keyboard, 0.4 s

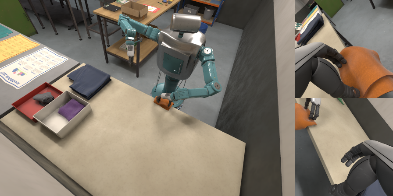R -76 713 911, 0 100 -3, -1 -3 -100, 60, tips 15 9 124, 21 85 125, 4 84 125. L 192 857 629, -1 100 0, 86 1 -50, 66, tips 15 -6 125, 21 -87 126, 4 -88 126. Base. Camera 1684, 6 79 61, 100 -7 0

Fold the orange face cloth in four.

L> x27 thumb -1 -19 -2 index 0 12 -1 middle -1 7 -1
